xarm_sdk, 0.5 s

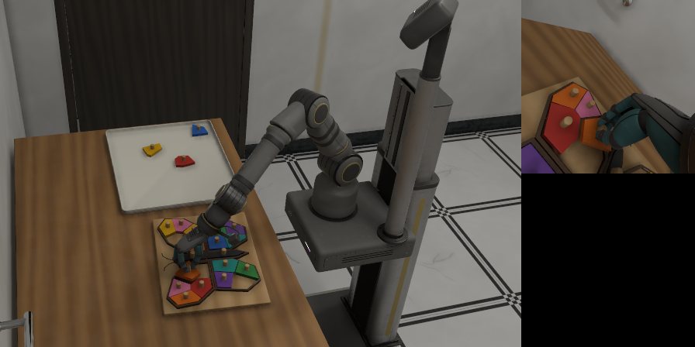R 542 198 851, 1 1 -100, 100 2 1, 5, tips 12 29 104, 20 46 106, 5 46 105. Base. Camera 805 1418 2053, -27 -76 -59, -95 29 6
arm.set_servo_cartesian([542.3, 198.3, 851.0, 179.2, -0.5, 90.9])
arm.set_gripper_position(51)
arm.move_thumb(12.3, 28.8, 104.2)
arm.move_index(20.1, 46.0, 105.9)
arm.move_middle(5.0, 46.5, 105.1)
base.move(0.0, 0.0, 0.0)

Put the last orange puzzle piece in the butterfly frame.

arm.set_servo_cartesian([545.4, 201.9, 836.6, 179.1, -0.6, 91.0])
arm.set_gripper_position(0)
arm.move_thumb(13.3, 35.3, 101.7)
arm.move_index(19.2, 41.9, 104.6)
arm.move_middle(5.5, 43.2, 103.9)
